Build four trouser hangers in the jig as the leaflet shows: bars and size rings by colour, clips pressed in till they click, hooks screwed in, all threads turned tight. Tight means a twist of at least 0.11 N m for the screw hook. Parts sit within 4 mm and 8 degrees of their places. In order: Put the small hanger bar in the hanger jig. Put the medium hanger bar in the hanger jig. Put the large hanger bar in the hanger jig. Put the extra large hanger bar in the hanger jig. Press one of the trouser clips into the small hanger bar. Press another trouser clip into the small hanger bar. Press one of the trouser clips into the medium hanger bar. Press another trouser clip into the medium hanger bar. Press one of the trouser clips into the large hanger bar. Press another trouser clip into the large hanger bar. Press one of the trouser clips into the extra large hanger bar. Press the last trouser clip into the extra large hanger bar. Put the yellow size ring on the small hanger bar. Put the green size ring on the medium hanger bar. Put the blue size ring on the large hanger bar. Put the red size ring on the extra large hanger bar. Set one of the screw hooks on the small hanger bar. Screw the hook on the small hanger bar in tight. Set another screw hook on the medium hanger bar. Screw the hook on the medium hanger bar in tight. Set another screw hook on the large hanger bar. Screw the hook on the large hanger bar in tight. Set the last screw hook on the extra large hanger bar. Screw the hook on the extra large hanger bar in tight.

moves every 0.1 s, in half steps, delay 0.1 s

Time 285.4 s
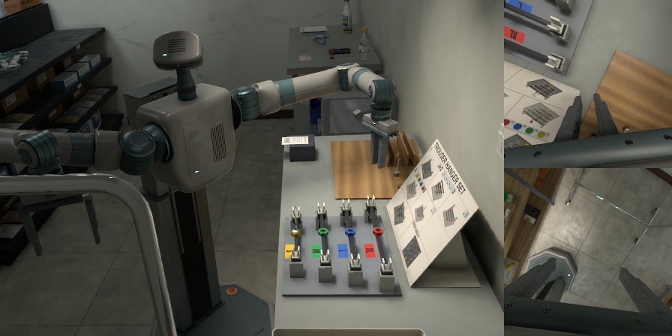C527 R373675497500600500403500474128e305621546 L595703627499600500453500588024e581649709

L558506546501454499500e490500523
L559508545499454499500e490504523
L561506543499454499500e491502519
L563506540499454499500
L565506539501454499500
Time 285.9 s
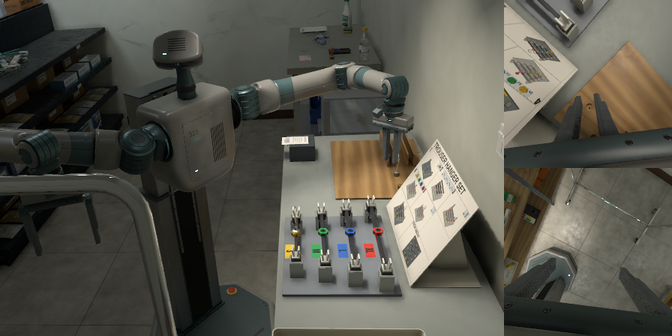C527 R373675497500600500403500474128e305621546 L608704636500600500425500567024e579649715

L566506534501454499500
L568508531501454499500
L570508527501454499500
L569508521501454499500
L570510517499456499500
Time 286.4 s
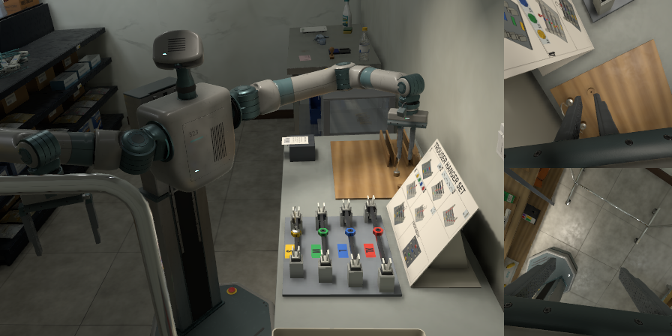C527 R373675497500600500403500474128e305621546 L623706644499600500407499537024e579650715

L573512514499460499500
L569516513500470497500
L560520511
L543522509501494499500
L527520505
